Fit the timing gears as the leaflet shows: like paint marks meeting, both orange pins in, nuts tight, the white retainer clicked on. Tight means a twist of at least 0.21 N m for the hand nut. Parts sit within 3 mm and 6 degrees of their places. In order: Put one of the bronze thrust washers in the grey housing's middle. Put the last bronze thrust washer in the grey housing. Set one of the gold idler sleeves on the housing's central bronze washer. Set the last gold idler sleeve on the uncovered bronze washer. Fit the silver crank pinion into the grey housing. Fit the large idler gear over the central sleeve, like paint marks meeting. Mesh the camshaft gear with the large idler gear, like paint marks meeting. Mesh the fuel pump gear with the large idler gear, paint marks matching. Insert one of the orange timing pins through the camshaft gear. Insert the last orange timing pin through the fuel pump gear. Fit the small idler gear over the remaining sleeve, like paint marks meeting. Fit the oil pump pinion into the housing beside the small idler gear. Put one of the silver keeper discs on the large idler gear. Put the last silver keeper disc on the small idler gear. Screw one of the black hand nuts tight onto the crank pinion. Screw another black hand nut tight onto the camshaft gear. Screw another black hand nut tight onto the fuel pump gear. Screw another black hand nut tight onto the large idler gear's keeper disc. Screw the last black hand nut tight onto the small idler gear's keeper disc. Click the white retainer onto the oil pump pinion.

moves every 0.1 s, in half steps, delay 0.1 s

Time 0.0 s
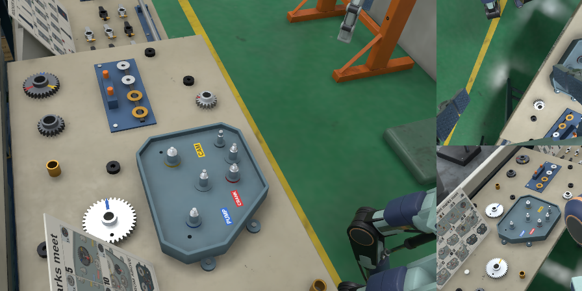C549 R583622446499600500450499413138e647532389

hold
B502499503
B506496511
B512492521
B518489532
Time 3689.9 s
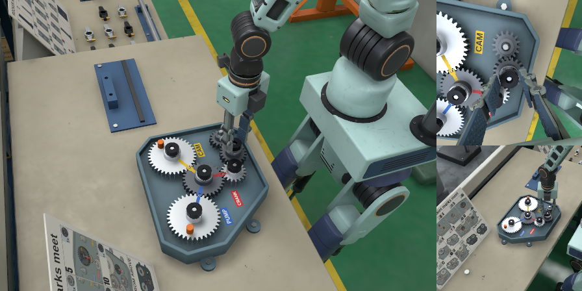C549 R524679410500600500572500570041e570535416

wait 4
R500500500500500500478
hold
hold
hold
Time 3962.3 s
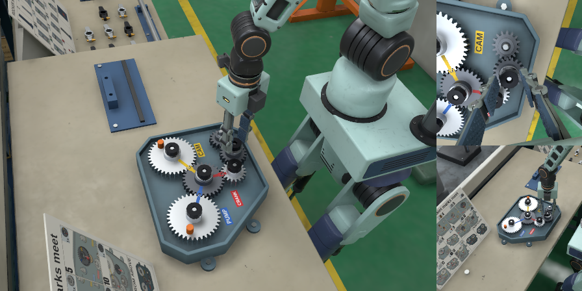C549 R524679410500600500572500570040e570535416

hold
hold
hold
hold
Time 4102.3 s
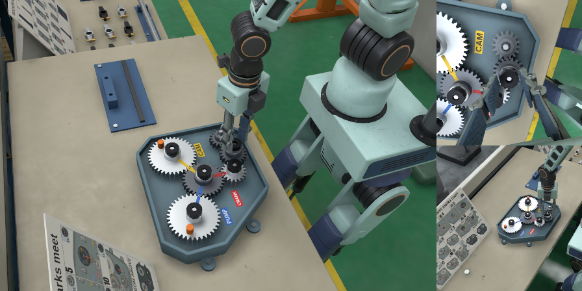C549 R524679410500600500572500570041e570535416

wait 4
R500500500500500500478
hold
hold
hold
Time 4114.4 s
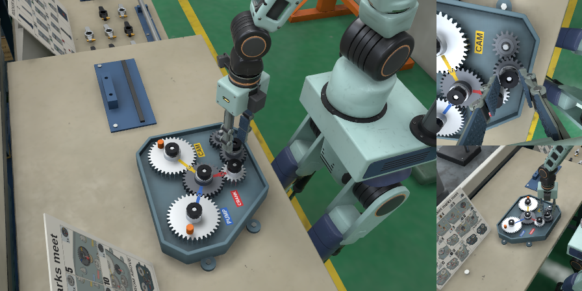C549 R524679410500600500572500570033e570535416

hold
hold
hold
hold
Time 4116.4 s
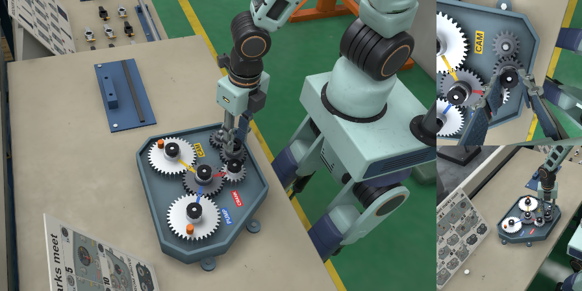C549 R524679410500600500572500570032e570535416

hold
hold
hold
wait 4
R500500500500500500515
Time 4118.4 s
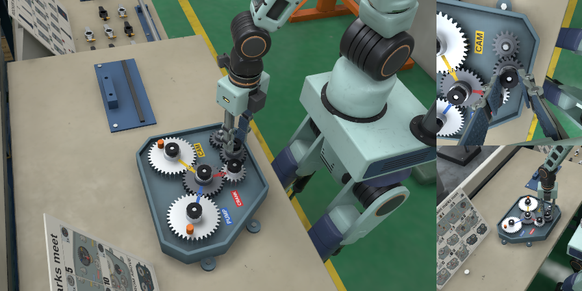C549 R524679410500600500572500570032e570535416

hold
hold
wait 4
R500500500500500500514
R500500500500500500509
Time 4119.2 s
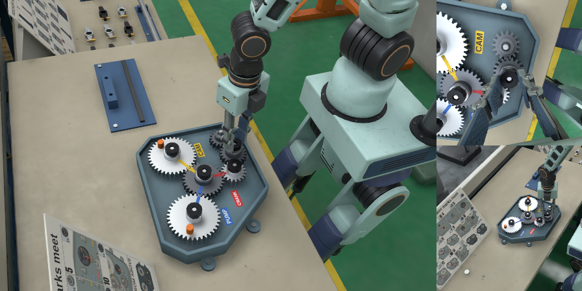C549 R524679410500600500572500570031e570535416

hold
hold
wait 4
R500500500500500500478
hold
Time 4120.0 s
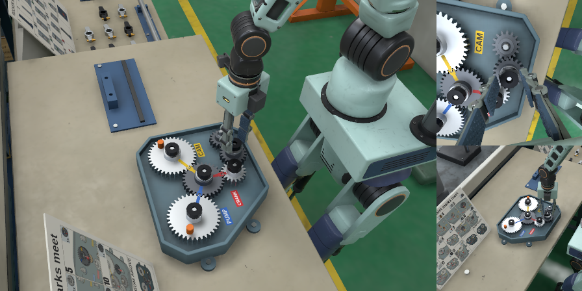C549 R524679410500600500572500570040e570535416

hold
hold
hold
hold
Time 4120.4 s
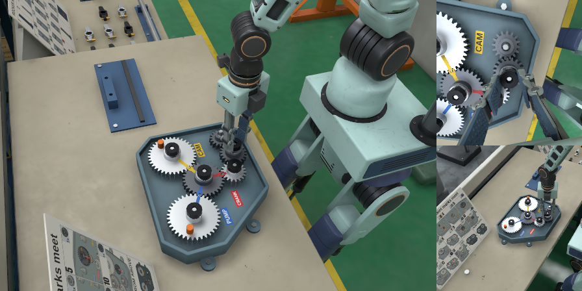C549 R524679410500600500572500570032e570535416

hold
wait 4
R500500500500500500515
R500500500500500500509
hold
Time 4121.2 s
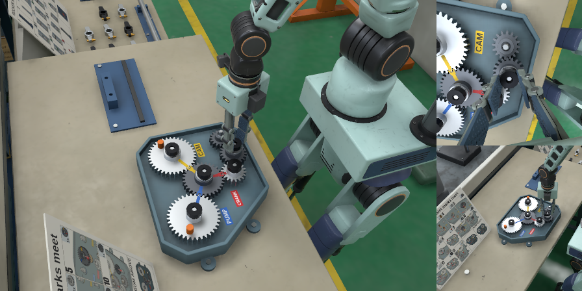C549 R524679410500600500572500570032e570535416

hold
hold
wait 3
R500500500500500500478
hold
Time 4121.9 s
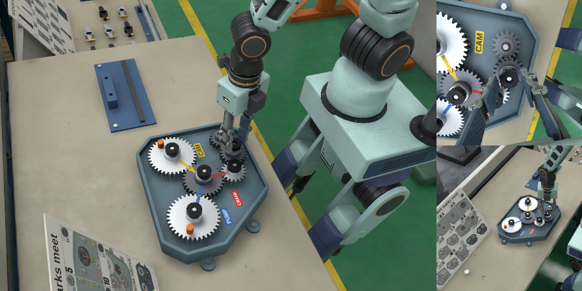C549 R524679410500600500572500570040e570535416

hold
hold
hold
hold
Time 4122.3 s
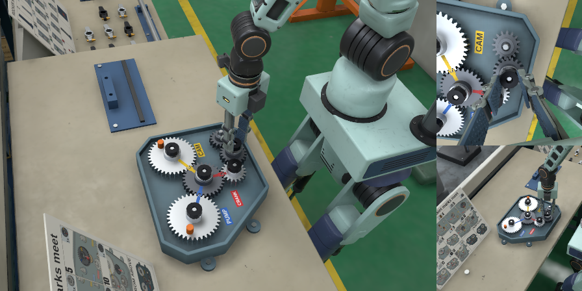C549 R524679410500600500572500570032e570535416

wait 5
R500500500500500500515
R500500500500500500509
hold
hold
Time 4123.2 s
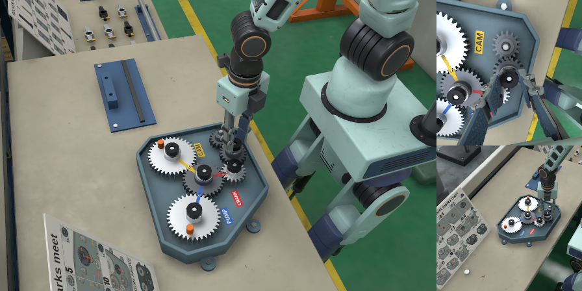C549 R524679410500600500572500570038e570535416

hold
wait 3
R500500500500500500478
hold
hold
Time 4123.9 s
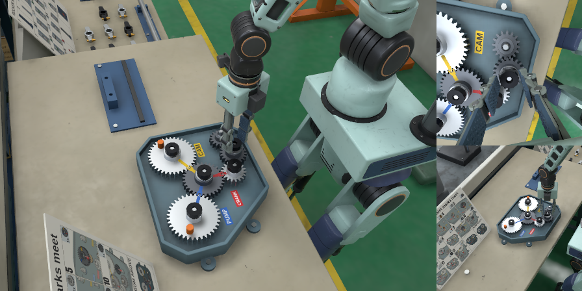C549 R524679410500600500572500570034e570535416

hold
hold
hold
hold
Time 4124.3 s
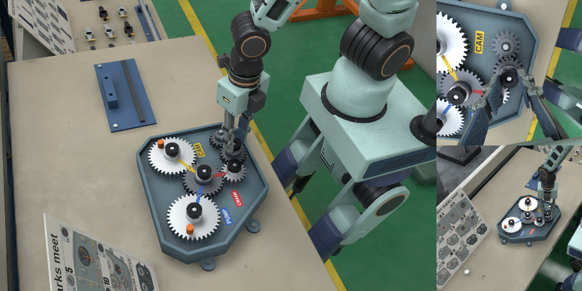C549 R524679410500600500572500570031e570535416

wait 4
R500500500500500500515
R500500500500500500509
hold
hold
hold
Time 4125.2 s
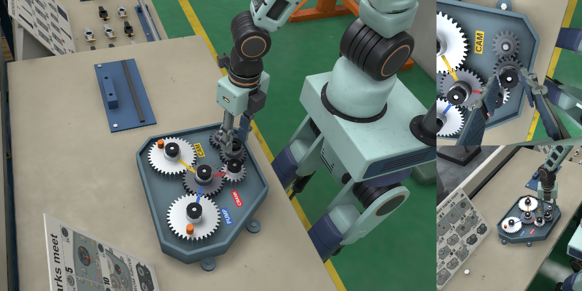C549 R524679410500600500572500570040e570535416

hold
hold
hold
R500500500500500500478
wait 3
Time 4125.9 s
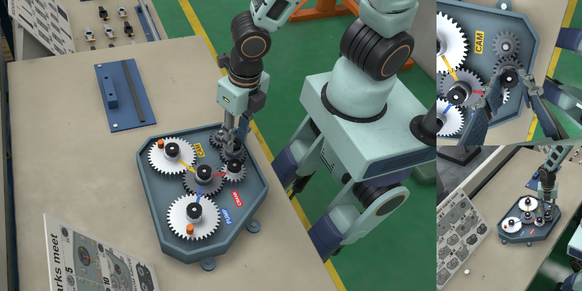C549 R524679410500600500572500570032e570535416

hold
hold
hold
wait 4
R500500500500500500515
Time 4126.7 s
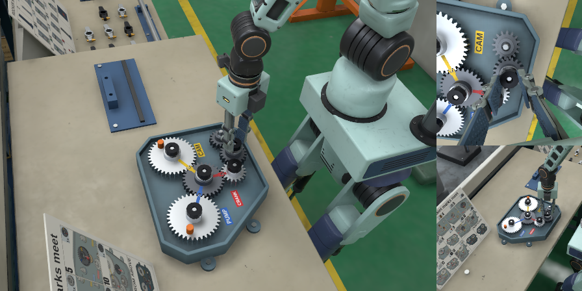C549 R524679410500600500572500570031e570535416

R500500500500500500509
hold
hold
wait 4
R500500500500500500478
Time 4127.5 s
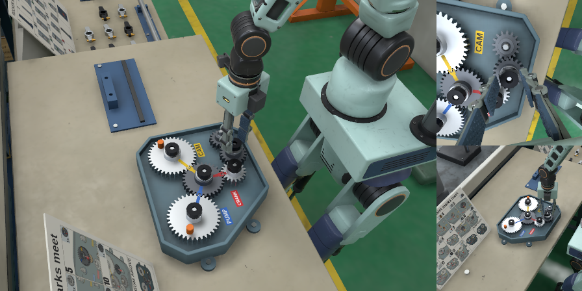C549 R524679410500600500572500570040e570535416

hold
hold
hold
hold
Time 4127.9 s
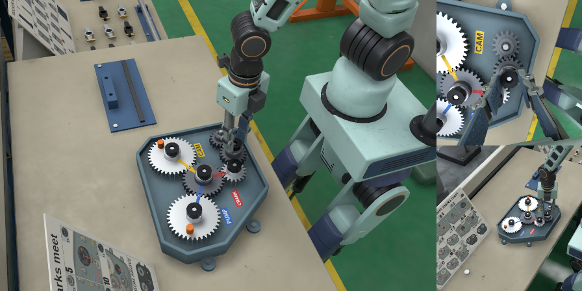C549 R524679410500600500572500570032e570535416

hold
hold
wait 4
R500500500500500500514
R500500500500500500509
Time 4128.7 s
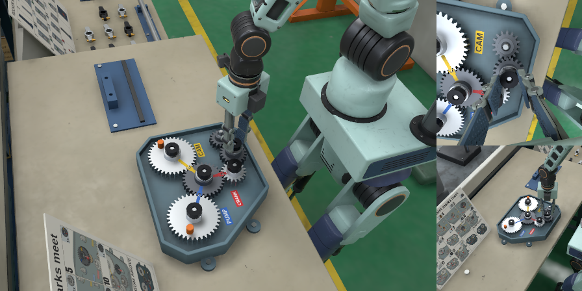C549 R524679410500600500572500570031e570535416

hold
hold
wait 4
R500500500500500500478
hold
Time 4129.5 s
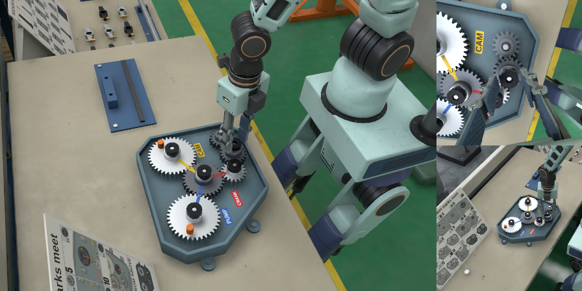C549 R524679410500600500572500570040e570535416

hold
hold
hold
hold
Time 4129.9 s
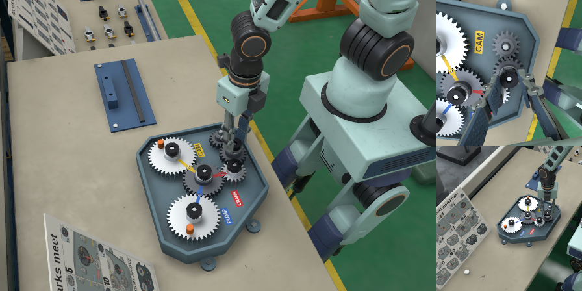C549 R524679410500600500572500570032e570535416

hold
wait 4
R500500500500500500514
R500500500500500500509
hold
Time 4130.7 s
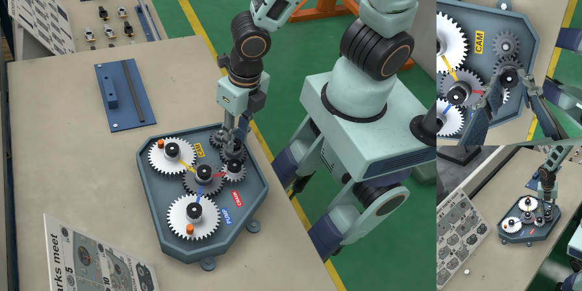C549 R524679410500600500572500570032e570535416

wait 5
R500500500500500500478
hold
hold
hold
hold
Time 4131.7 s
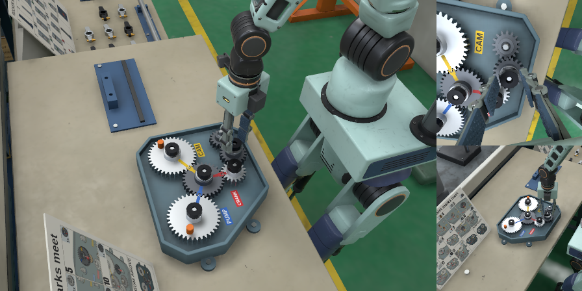C549 R524679410500600500572500570040e570535416

hold
hold
hold
hold
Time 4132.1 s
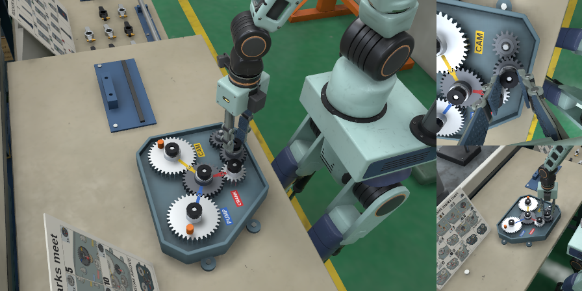C549 R524679410500600500572500570032e570535416

hold
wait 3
R500500500500500500515
R500500500500500500509
hold
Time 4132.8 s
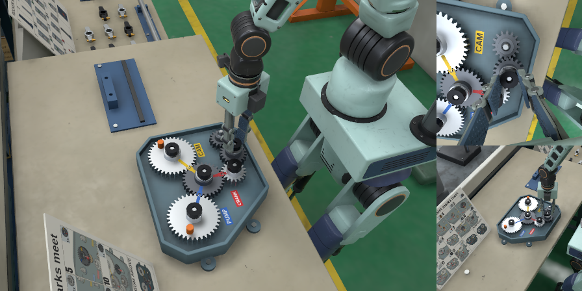C549 R524679410500600500572500570035e570535416

hold
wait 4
R500500500500500500478
hold
hold
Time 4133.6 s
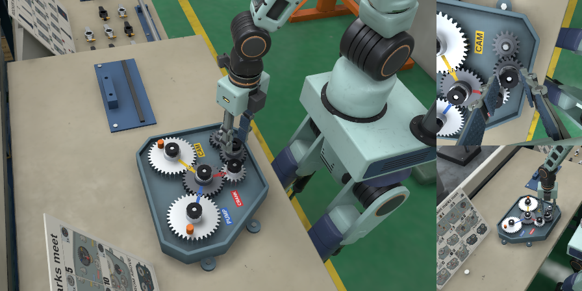C549 R524679410500600500572500570037e570535416

hold
hold
hold
hold
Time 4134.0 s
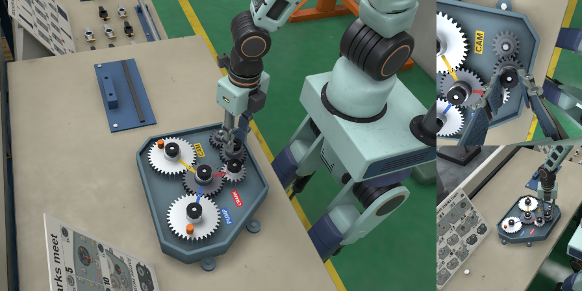C549 R524679410500600500572500570031e570535416

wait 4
R500500500500500500515
R500500500500500500509
hold
hold
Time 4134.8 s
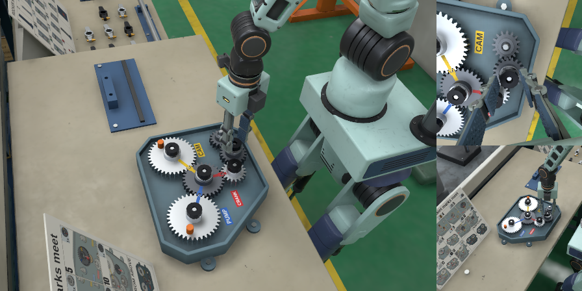C549 R524679410500600500572500570041e570535416

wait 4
R500500500500500500478
hold
hold
hold
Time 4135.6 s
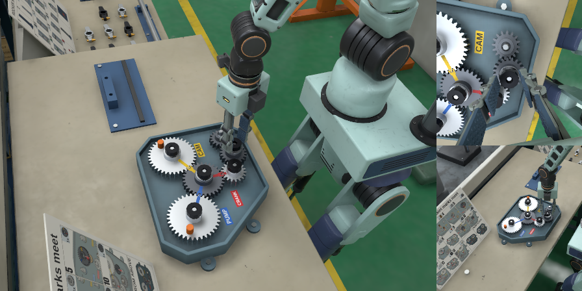C549 R524679410500600500572500570034e570535416

hold
hold
hold
hold
